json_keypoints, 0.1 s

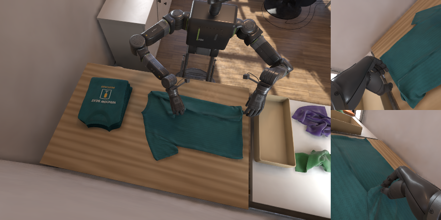R 601 -81 74, 8 21 -98, 87 47 17, 0, tips 15 38 125, 22 49 125, 8 49 126, -12 47 121, -28 49 110. L 552 283 172, -3 1 -100, -99 14 3, 36, tips 15 -22 124, 21 -72 126, 4 -72 125, -12 -73 122, -27 -75 109. Base. Camera 1037 -83 1070, -39 -9 -92, -21 98 -1
{"right": {"points": [591.7, -105.4, 190.8, 592.8, -85.3, 72.1, 610.2, -76.0, 75.6], "thumb": [15.4, 37.7, 125.1], "index": [21.7, 49.2, 125.3], "middle": [8.0, 49.1, 125.7], "ring": [-12.4, 47.0, 121.4], "little": [-27.7, 48.9, 109.6]}, "left": {"points": [555.4, 281.9, 291.6, 524.2, 286.5, 172.5, 579.3, 278.9, 170.8], "thumb": [15.0, -21.6, 124.2], "index": [21.1, -72.4, 125.6], "middle": [3.6, -71.9, 125.3], "ring": [-12.1, -73.0, 121.7], "little": [-27.4, -75.3, 109.0]}, "base": [0.0, 0.0, 0.000]}

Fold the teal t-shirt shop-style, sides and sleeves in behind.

{"right": {"points": [596.5, -96.8, 195.1, 596.5, -78.9, 76.0, 614.2, -69.1, 79.2], "thumb": [20.2, 76.5, 104.2], "index": [18.6, 26.9, 114.0], "middle": [4.8, 38.0, 119.2], "ring": [-12.4, 46.9, 121.4], "little": [-27.6, 48.9, 109.6]}, "left": {"points": [555.4, 281.9, 291.7, 524.0, 286.7, 172.7, 579.5, 278.9, 170.9], "thumb": [14.9, -21.6, 124.2], "ring": [-12.1, -72.9, 121.7], "little": [-27.6, -74.9, 109.0]}}
